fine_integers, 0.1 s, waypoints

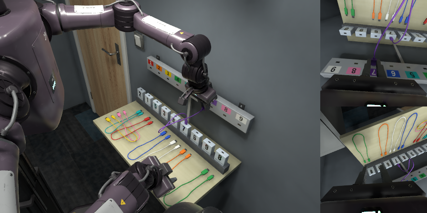R 421 -171 155, 55 43 -72, -31 90 30, 36. L 626 37 237, 37 17 -91, -41 91 1, 15. Base. Camera 283 -579 796, 20 75 -63, 97 -25 0
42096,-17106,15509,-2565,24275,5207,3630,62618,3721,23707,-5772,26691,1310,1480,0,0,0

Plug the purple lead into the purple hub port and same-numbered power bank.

42158,-17009,15504,-2727,24256,5195,3630,63056,3950,22453,-5705,26687,1196,40,-8,6,-1
